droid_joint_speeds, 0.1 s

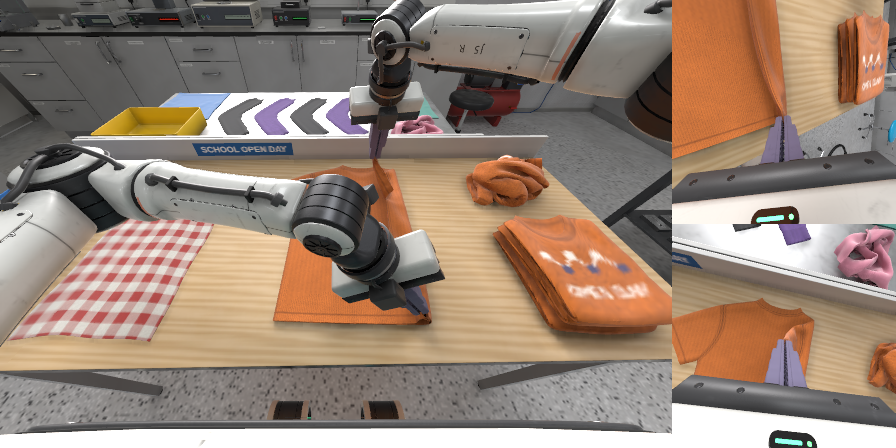R joints 109 14 -107 65 -86 74 -133, 649 -97 126, 36 -4 -93, 5 -100 6, 2. L joints 84 14 -87 120 76 -63 108, 293 -137 57, 0 -54 -84, 0 -84 54, 3. Torso joints 261. Base. Head 0 49. Camera 148 0 427, 66 0 -75, 0 -100 0

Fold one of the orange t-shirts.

[-0.13, -0.25, -0.09, 0.00, -0.22, -0.15, 0.05, 0.97, -0.28, 0.40, -0.05, 0.27, -0.32, 0.36, -0.10, 0.96, 0.000, 0.000, 0.000, 0.00, 0.00, 0.00]
